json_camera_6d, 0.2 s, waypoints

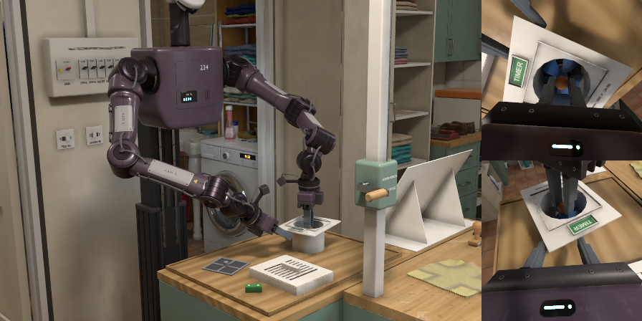R 130 227 1797, 72 47 50, 49 16 -86, 55. L 214 208 1832, 2 98 20, 33 -19 93, 24. Base. Camera 648, -2 -98 -20
{"right": {"position": [0.130, 0.227, 1.797], "rotation": [0.483, -0.868, 0.112, 0.491, 0.162, -0.856], "gripper": 0.055}, "left": {"position": [0.214, 0.208, 1.832], "rotation": [-0.946, -0.048, 0.322, 0.325, -0.194, 0.926], "gripper": 0.024}, "base": [0.000, 0.000, 0.000]}

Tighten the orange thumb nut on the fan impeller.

{"right": {"position": [0.130, 0.227, 1.797], "rotation": [0.482, -0.869, 0.112, 0.491, 0.162, -0.856], "gripper": 0.055}, "left": {"position": [0.214, 0.208, 1.832], "rotation": [-0.812, -0.099, 0.576, 0.584, -0.167, 0.794], "gripper": 0.000}, "base": [0.000, 0.000, 0.000]}
